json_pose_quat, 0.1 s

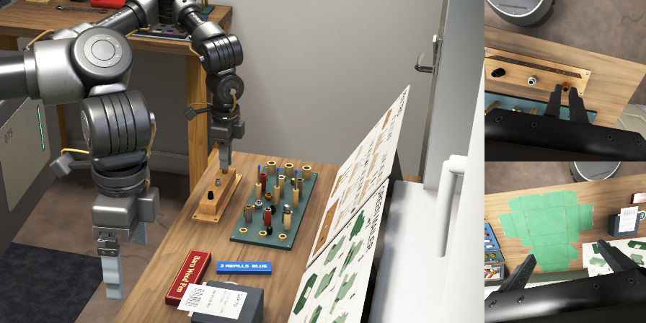R 458 -425 383, 0 0 -100, 0 100 0, 110. L 455 396 67, 0 -1 -100, 12 99 0, 15. Base. Camera 726 -1231 1022, -12 86 -50, 99 14 1
{"right": {"position": [0.458, -0.425, 0.383], "rotation": [0.001, 0.000, 1.000, -0.001], "gripper": 0.110}, "left": {"position": [0.455, 0.396, 0.067], "rotation": [0.002, 0.061, 0.998, -0.002], "gripper": 0.015}, "base": [0.000, 0.000, 0.000]}

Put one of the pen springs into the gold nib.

{"left": {"position": [0.455, 0.397, 0.069]}}
